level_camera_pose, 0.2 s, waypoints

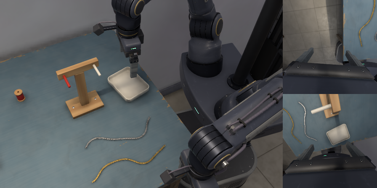R -18 703 681, 0 100 0, -30 0 95, 110. L 159 765 288, 0 100 0, -30 0 95, 110. Camera 905, 3 79 61, 100 -4 0
R496676420500600500470500595110 L540691322500600500470500595110

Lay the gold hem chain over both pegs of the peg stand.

R495676420500600500470500595106
